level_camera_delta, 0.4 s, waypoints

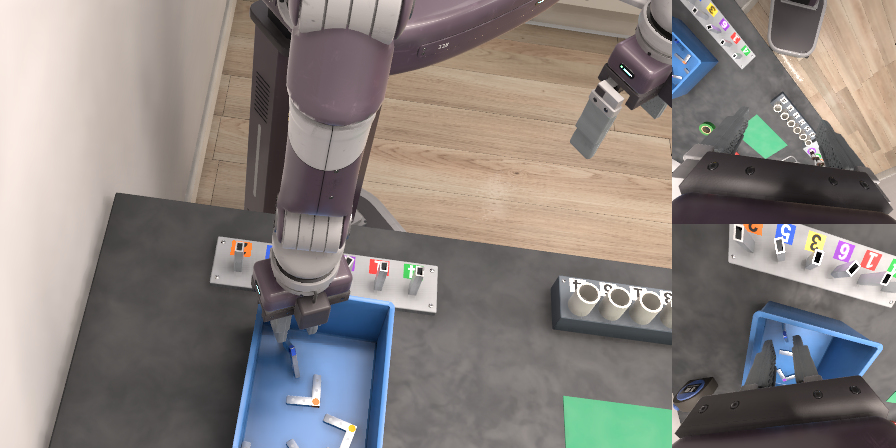R 64 955 477, 0 100 0, 94 0 34, 26. L 387 733 622, 0 100 0, 81 0 59, 94. Camera 1050, 10 84 54, 99 -12 0

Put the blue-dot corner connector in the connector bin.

R501424500501500500541 L500500501500500500500
